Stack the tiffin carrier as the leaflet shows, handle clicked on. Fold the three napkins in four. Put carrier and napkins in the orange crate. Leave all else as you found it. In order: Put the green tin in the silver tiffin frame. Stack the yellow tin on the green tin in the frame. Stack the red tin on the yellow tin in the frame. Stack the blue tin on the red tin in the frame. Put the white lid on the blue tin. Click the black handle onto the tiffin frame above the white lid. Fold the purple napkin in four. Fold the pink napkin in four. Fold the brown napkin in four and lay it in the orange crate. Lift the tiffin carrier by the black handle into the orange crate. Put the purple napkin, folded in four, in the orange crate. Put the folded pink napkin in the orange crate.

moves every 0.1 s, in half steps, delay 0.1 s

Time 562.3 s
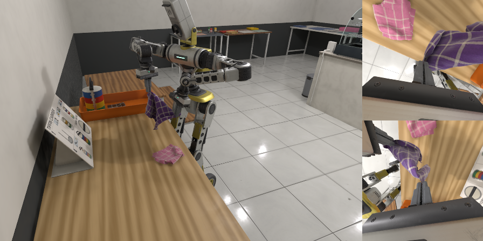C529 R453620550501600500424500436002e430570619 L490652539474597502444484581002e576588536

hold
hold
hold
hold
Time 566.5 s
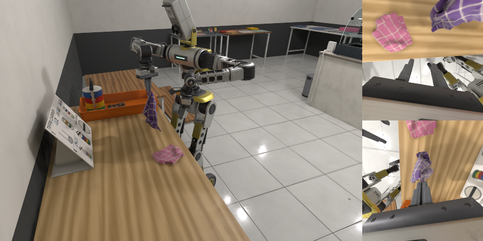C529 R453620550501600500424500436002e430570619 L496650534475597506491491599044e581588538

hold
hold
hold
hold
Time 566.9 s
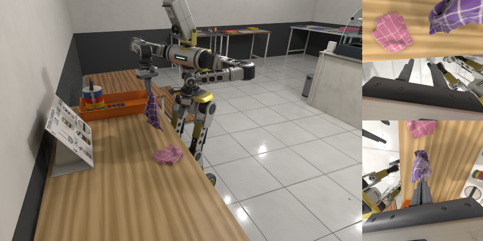C529 R453620550501600500424500436002e430570619 L496650534475597506491491599044e581588538

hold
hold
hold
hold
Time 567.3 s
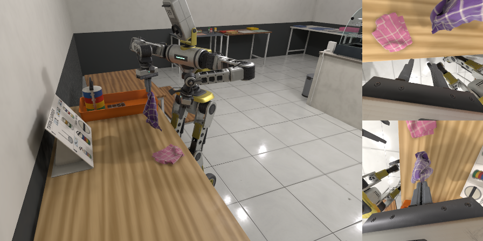C529 R453620550501600500424500436002e430570619 L496650534475597506491491599044e581588538

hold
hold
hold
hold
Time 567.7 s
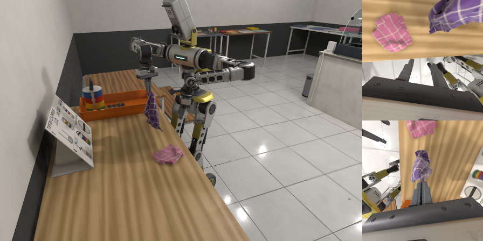C529 R453620550501600500424500436002e430570619 L496650534475597506491491599044e581588538

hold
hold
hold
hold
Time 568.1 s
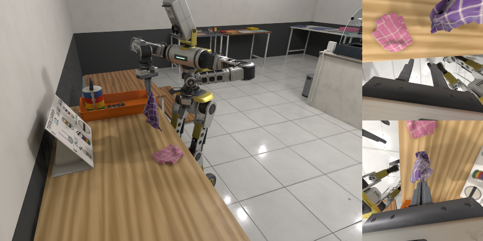C529 R453620550501600500424500436002e430570619 L496650534475597506491491599044e581588538

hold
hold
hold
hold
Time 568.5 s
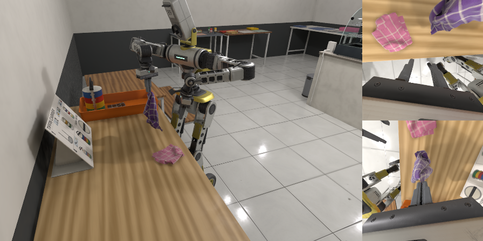C529 R453620550501600500424500436002e430570619 L496650534475597506491491599044e581588538

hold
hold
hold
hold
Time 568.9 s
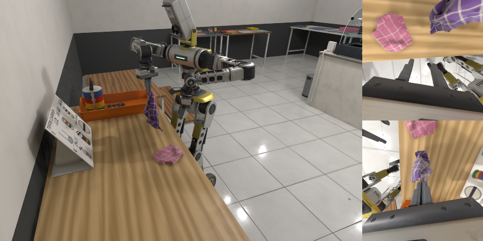C529 R453620550501600500424500436002e430570619 L496650534475597506491491599044e581588538

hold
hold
L496502498499502503500
L492504498500504507503
L489506497497504511500
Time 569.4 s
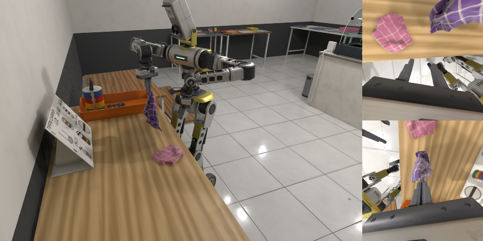C529 R453620550501600500424500436002e430570619 L496650534475597506491491599044e581588538

L484508496497504515500
L479510496498506520500
L476512495497508523505
L475512493498508524500
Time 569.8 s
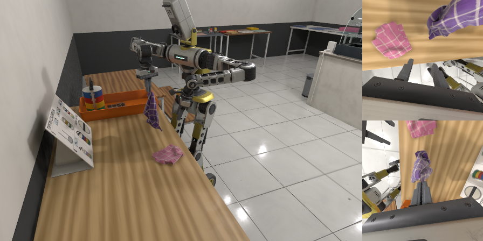C529 R453620550501600500424500436002e430570619 L492652533464593506496492600047e582590539

L475512493498508524500
L475512493496508525500
L475512496496508525505
L475510496496508525500
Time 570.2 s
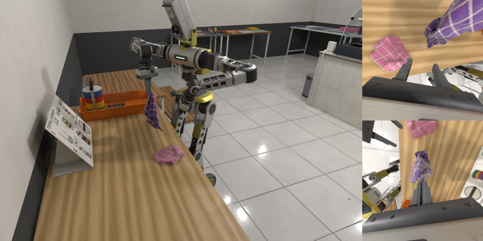C529 R453620550501600500424500436002e430570619 L487654532449585506504495600052e585592540

L476510495497508523500
L479510496498508520500
L482508497498506517503
L487504498498504513500
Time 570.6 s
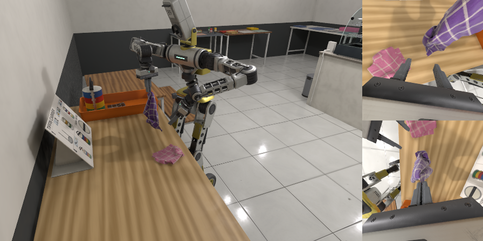C529 R453620550501600500424500436002e430570619 L482656531437577508509498600057e585594540

L492502498499504510500
L496502498499502505500
hold
hold
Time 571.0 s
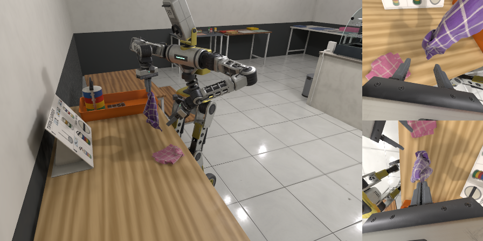C529 R453620550501600500424500436002e430570619 L480657531430571509513500599060e585595540

hold
hold
R500502500500498500500
R500504500500494500500
R500508500500490500500
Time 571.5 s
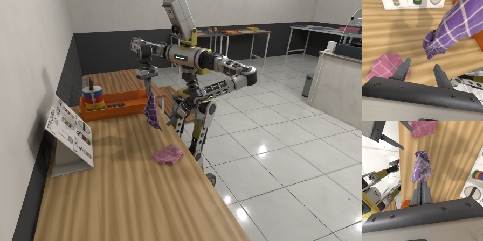C529 R453620550501600500424500435002e430570619 L480657531430571509513500599060e585595540

R498512501500486500500
R499516503500484500500
R498516504500480500500
R498518504500478500500
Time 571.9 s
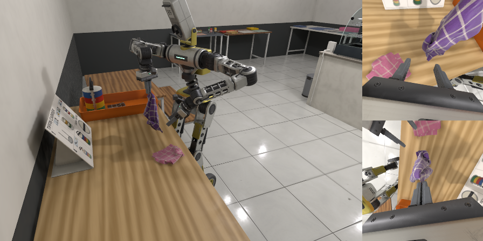C529 R453623551501600500432500427002e429572619 L480657531430571509513500599060e585595540

R498518504500480500500
R499518503500480500500
R499518503500478500500
R498518501500478500500e495502503
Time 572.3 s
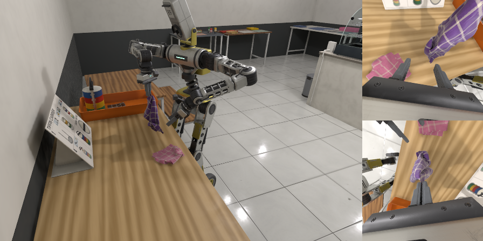C529 R452627552501600500444500417002e427574620 L480657531430571509513500599060e585595540

R497518502500480500500
R498520504498480501500
R497524506498478501500
R493528511499480498500
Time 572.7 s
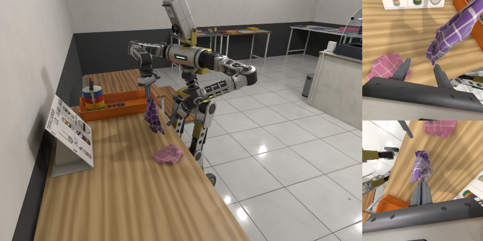C529 R452631552501600499457500410002e426575620 L480657531430571509513500599060e585595540

R489536513499484498500
R485544518495490496500 L498500501
R484546521493492495500
R481548523493494495500
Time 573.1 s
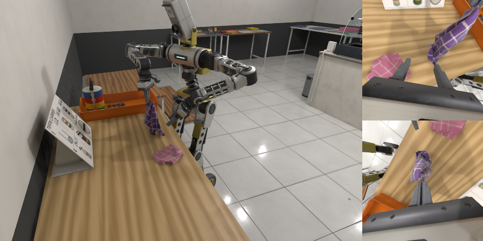C529 R449639555503600497467498406002e421579623 L480657531430571509513500599060e585595540

R481548523493496495500
R480548525494498494500e465520532
R478548526494500494500
R478546526495502496500
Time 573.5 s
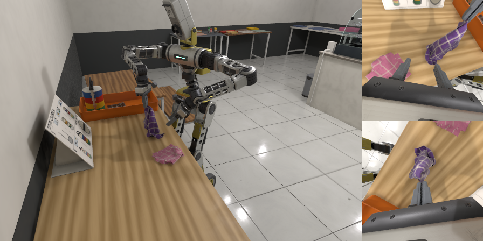C529 R445650561507599492470495405002e413585629 L479658531430571509513500599060e585595540

R478544526495506496500
R478544529497508495500
R476544530497508495500
R476544530498506497500
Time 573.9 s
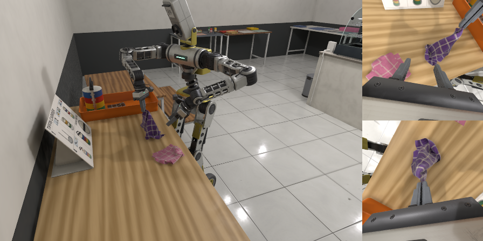C529 R440659566510599489465493406002e406590636 L479657531430571509513500599060e585595540

R476544530498506497500
R476542530497506495500e481516532
R476542530495508496500
R474540531495508496500
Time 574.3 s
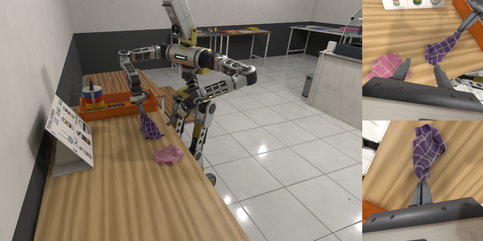C529 R436668572512598487461492408002e402594644 L480657531430571509513500599060e585595540

R474542531498508497500
R472538532500512496500
R473536534500518496500
R473534534501520495500
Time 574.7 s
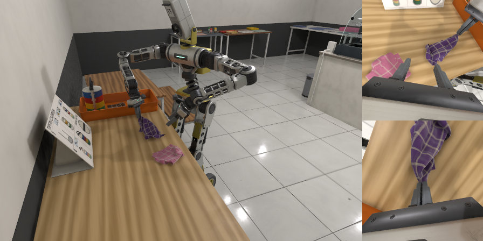C529 R429677579514598484453492412002e398599651 L479658531430571509513500599060e584594540

R473534537501520495500
R470532536501520495500
R472530535501520495500
R476526530502518496500e493506527
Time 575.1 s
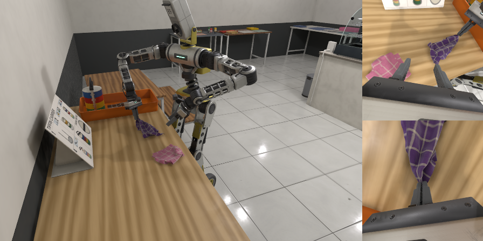C529 R423684587516597482440495420002e396602660 L479657531430571509513500599060e584594540

R480524525501514497500e494502522
R485516518501512497500
R487512514501508497500
hold
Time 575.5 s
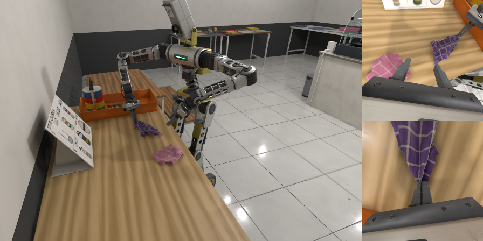C529 R419689592516597481432497427002e394603665 L479657531430571509513500599060e585595540

hold
R500500500
hold
L500500500500500500497
L496502505499502498500
L491504508496506493496
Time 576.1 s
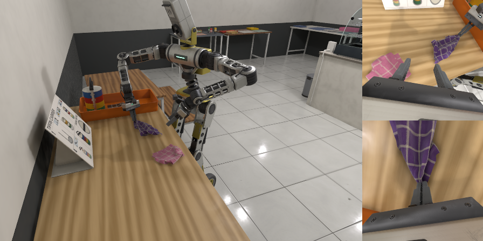C529 R419689592517597481432498427002e394604666 L479657531430571509513500599060e585595540

L484506512494510490500
L479510515492510486494
L473512521491514480500
L467514524489516477495
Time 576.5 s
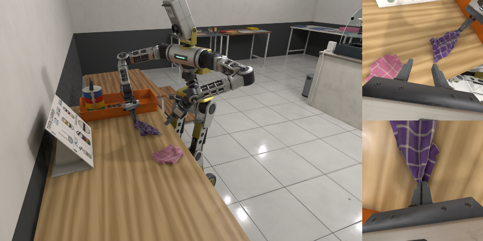C529 R419689592517597481432498427002e394604666 L476659533436576510519503598049e579594538

L467514524487518478500e429486474
L467514524487518478495
L467512524487518478500
L466514525489518477494
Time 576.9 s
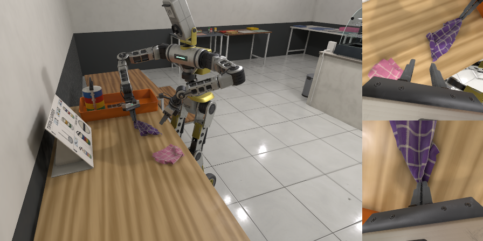C529 R419689592517597481432498427002e394604666 L470662537449585510530507595039e565592533

L466514525489518477500
L467514524486518476495
L467512524486518476500
L466512522489516477495
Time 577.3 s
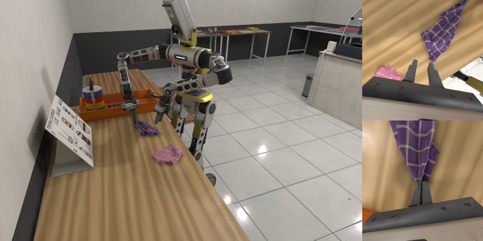C529 R419689592516597481432498427002e394604666 L462665543468595507546509588028e548590531

L466512522489516477500e413488513
L468512521487518478494e412490519
L466510522487518478500e415494524
L467512524489518477495e419500528
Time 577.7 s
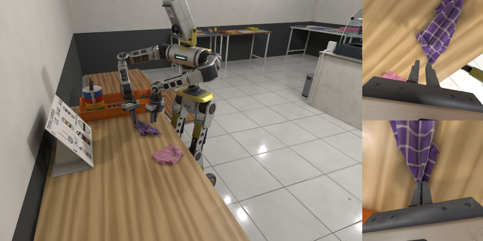C529 R419689592516597481432498427002e394604666 L456667547484599502556507582016e529588533

L466514522487518478500e416506535
R500498500 L466516522487518478500e419506540
L466522522487522482500
L465526523488526486500
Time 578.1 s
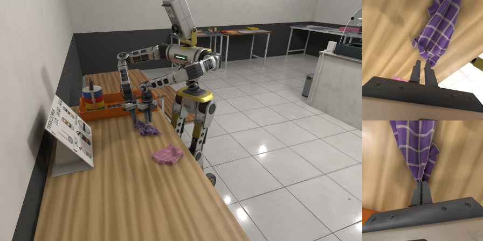C529 R419689592517597481432498427002e394604666 L448670552503600493569503572012e511589540

L464532521489526488500
L463534519487526489500
L463536519487526489500
L466538517488526491500
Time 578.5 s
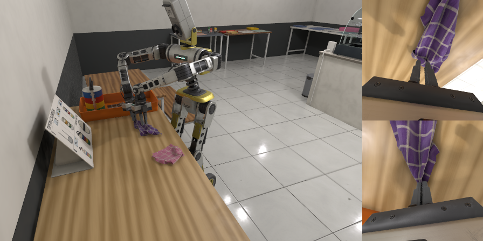C529 R419689593516597481432498427002e394604666 L440677557511598483582501558012e498594549

L479544512492518493500
L490550503
L496544498500502500500
L502534496
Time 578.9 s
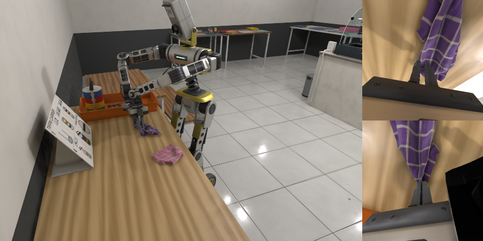C529 R419689593517597481432498427002e394604666 L435686559513596475589500546012e491601558

L504518491
L507506484e503498494
L510500478e507490489
L514498473
